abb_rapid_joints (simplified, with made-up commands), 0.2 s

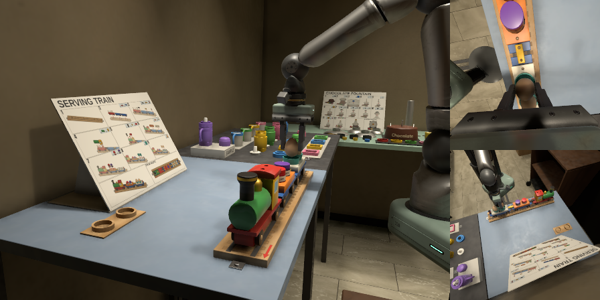R joints -14 8 -46 118 7 56 89, 384 -193 124, 0 0 -100, 82 -57 0, 40. Torso joints 394. Camera 742 759 318, -16 -97 -20, -99 16 1
MoveAbsJ [-13.5,8.2,-46.1,118.3,6.9,56.5,88.8], v10, fine, tool0;
g_MoveTo 39.8;
Set_torso [393.6];

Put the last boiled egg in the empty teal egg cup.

MoveAbsJ [-13.3,8.7,-46.0,118.6,7.4,55.8,88.3], v30, fine, tool0;
g_MoveTo 35.8;
